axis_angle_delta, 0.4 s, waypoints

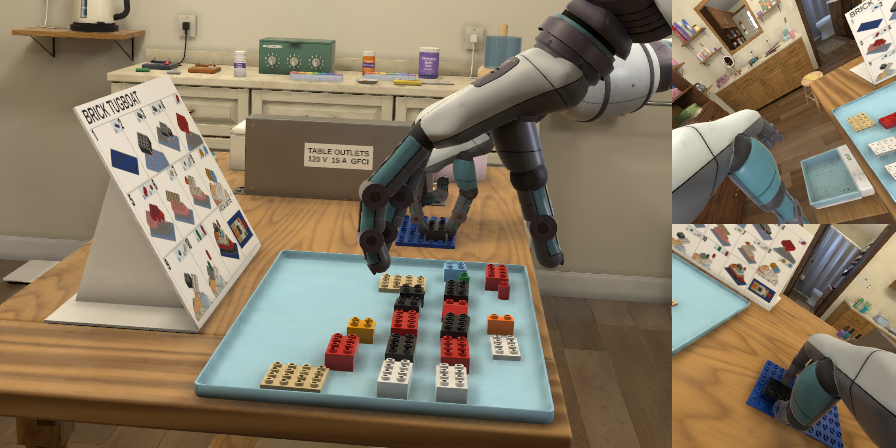R 747 -340 30, 3 2 -100, 99 11 3, 12, tips 21 35 152, 23 81 154, 9 55 79. L 580 543 216, 0 0 -100, -94 -33 0, 119, tips 22 14 152, 30 -130 154, 6 -130 154. Base. Camera 458 1436 438, 24 -94 -23, -97 -26 4

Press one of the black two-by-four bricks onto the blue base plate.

right rotation: -0.63 0.69 0.35 0.2; gripper: 1.5; thumb: 0.0 -0.3 0.0; index: 0.0 0.1 0.0; middle: 0.0 0.0 0.0
left position: 0.3 0.0 -0.1; rotation: 0.38 0.64 -0.66 0.3
base: 0.0 0.0 0.0
